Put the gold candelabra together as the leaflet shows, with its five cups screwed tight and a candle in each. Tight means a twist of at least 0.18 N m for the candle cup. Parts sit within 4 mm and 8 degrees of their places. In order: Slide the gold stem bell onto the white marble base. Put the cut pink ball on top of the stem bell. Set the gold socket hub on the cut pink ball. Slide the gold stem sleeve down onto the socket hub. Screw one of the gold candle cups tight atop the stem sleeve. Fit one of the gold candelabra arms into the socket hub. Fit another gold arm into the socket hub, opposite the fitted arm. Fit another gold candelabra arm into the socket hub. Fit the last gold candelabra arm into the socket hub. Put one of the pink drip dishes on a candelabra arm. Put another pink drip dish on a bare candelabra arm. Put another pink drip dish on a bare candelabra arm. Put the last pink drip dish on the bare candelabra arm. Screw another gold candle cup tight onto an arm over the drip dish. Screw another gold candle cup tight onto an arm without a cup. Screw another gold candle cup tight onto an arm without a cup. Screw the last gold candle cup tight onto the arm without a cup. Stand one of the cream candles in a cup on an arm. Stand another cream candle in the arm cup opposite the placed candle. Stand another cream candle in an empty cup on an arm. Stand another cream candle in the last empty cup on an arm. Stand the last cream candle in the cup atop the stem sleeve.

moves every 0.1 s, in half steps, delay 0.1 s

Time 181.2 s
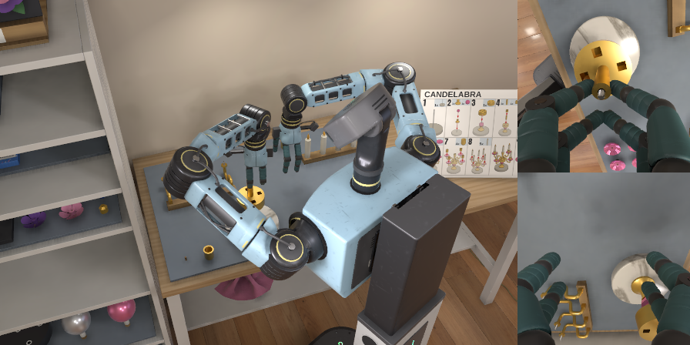C543 R510776565490600497528500404088t519448631i519552632m481551631r481448632e591715574 L487767530499600498495502600011t518511631i519484631m481494628r481505628e451698465

Lt500497499i500506498m500503499r500497499
Lt499501500i500499500m500499500r500501500
Lt499503500i500497500m500497500r500503500
L500498497t500505500i500495500m500495500r500505500
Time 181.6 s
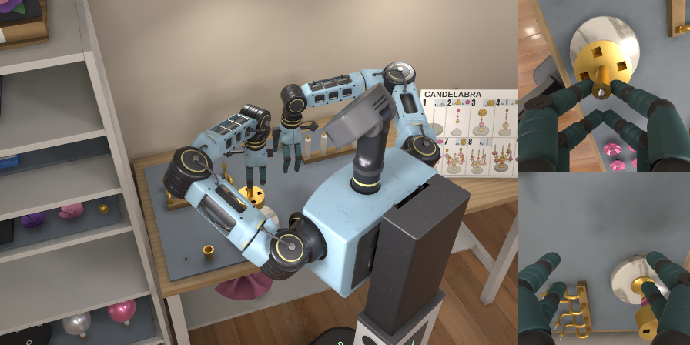C543 R510776565490600497528500404088t519448631i519552632m481551631r481448632e591715574 L487767530499600498495502600014t518513631i519483631m481493628r481507629e451698465

L500484497t500517499i500485499m500483501r500517501
L500464497t501514499i500487499m500483502r500518502
L498444497502498499500i500493500m500485502r500515502
L494434492502496499500t500502500i500499500r500509501
